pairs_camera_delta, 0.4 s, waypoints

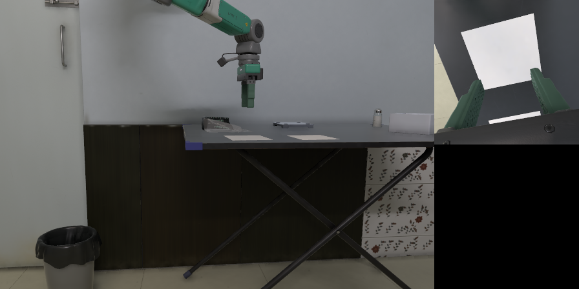R 98 -131 1103, -1 99 13, -17 -13 98, 60. Base. Camera 874, 1 -99 -13

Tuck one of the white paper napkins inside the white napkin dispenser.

position x=-1 y=+95 z=+9 rotation rx=+0.0 ry=-0.9 rz=-0.4
